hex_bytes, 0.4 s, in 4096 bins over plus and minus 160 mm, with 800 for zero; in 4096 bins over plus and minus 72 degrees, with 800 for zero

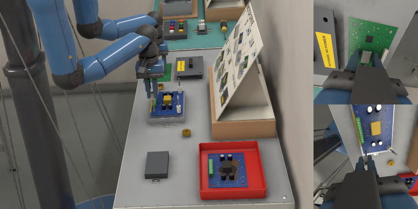R -94 874 1644, 0 100 0, 100 0 -6, 14. L -78 969 2047, 0 100 0, -100 0 6, 42. Base. Camera 987, -4 49 87, 100 9 0

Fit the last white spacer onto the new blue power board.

7FF7FF92C800800800FFF7FE7FD8048008008008E5800800800
